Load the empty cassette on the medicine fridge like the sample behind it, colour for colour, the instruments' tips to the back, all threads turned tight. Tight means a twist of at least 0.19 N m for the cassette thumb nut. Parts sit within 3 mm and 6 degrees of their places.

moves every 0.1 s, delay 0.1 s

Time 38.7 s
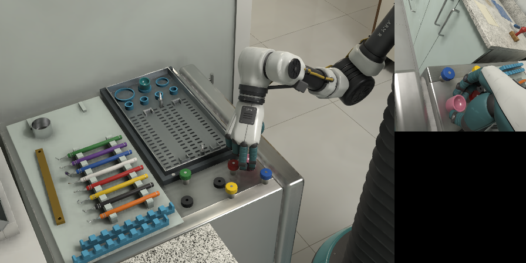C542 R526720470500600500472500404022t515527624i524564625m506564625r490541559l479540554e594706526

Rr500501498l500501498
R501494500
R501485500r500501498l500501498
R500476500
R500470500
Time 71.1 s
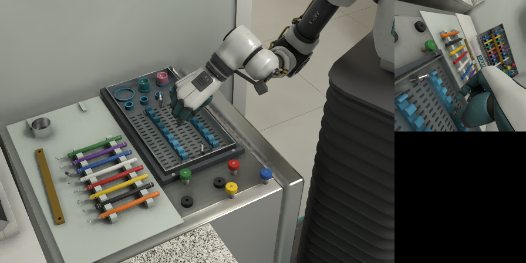C542 R487708487464592515439489421004t515533625i516560626m506543574r490540566l479539559e557705555

R484499455498472499500
R484498455498472499500
R484498456498472500500
R484499457498473500500
R484499458498474499500
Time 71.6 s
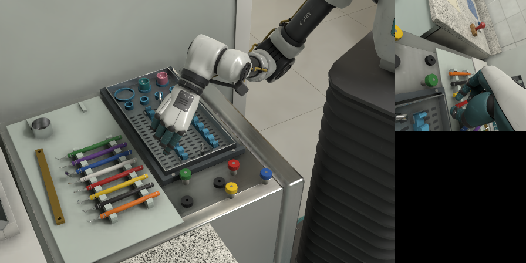C542 R478708463463593495484488402004t515533625i516560626m506543574r490540566l479539559e543702543

R486498463498477499500
R488498468498479499500
R490498474498483500500
R492498480498487500500
R496498486499491500500
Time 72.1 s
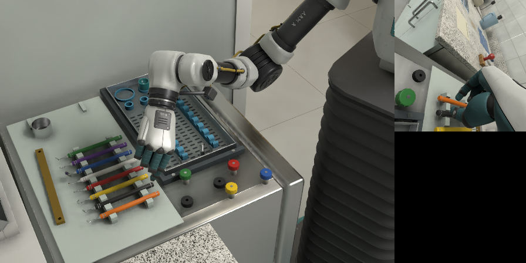C542 R472708447469593480519486403004t515533625i516560626m506543574r490540566l479539559e534697528

R498498491499494500500
R500498495
R501498499500499500500
hold
hold
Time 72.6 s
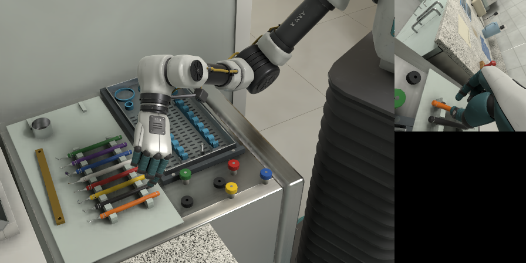C542 R471708444470593478524485404004t515533625i516560626m506543574r490540566l479539559e533695525

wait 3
R501499501
hold
R502498501
hold
hold
B499498498
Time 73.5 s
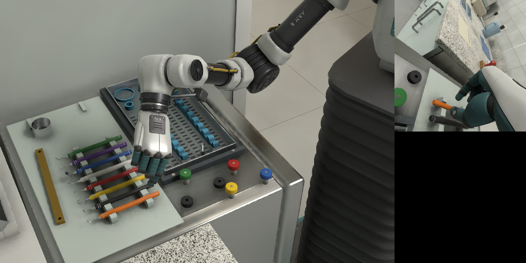C542 R471708445470593478524485404004t515533625i516560626m506543574r490540566l479539559e533695525

B498491492
B495480485
B493471477
B491464471
B490461469
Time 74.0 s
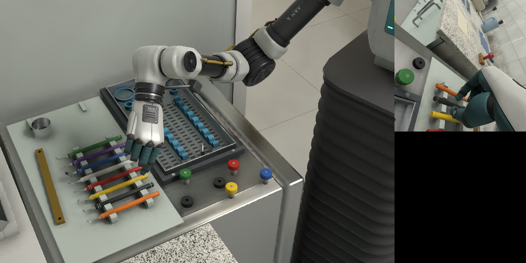C542 R463708460469593480519485403004t515533625i516560626m506543574r490540566l479539559e528695541

B489459468
B490463470
B492469474
B494476480
R502498497 B496486488
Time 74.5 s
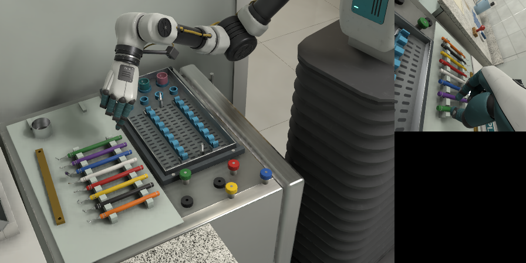C542 R448708495467593483508485402004t515533625i516560626m506543574r490540566l479539559e522696566

hold
hold
hold
hold
hold
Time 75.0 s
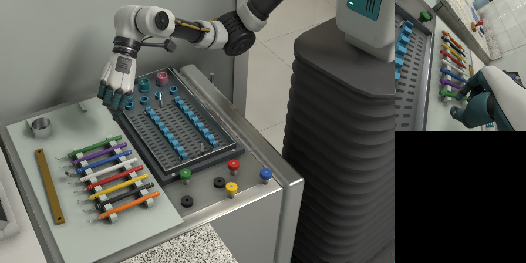C542 R447708498466593484507485401004t515533625i516560626m506543574r490540566l479539559e521695567

hold
hold
hold
hold
hold
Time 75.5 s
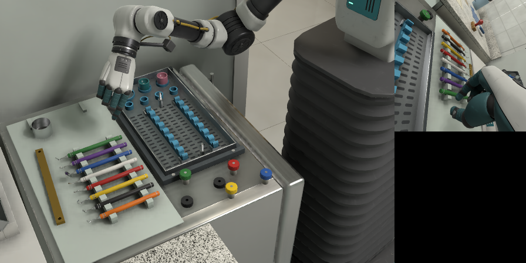C542 R446708499467593484507485401004t515533625i516560626m506543574r490540566l479539559e521695568

R501498496500498500500
R500498490500495500500
R499498483500492500500
R498498477499490500500
R498498470499487500500
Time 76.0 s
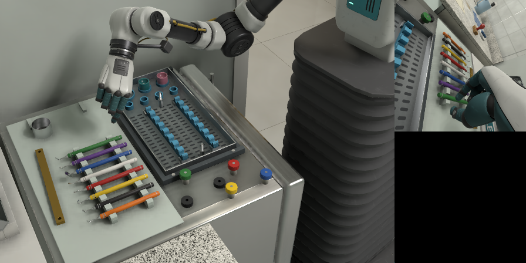C542 R446708494468593481515485402004t515533625i516560626m506543574r490540566l479539559e519693560

R497498466499485500500
R497497465499484500500
R497497466499484500500
R498498471499486500500
R499501478500489500500
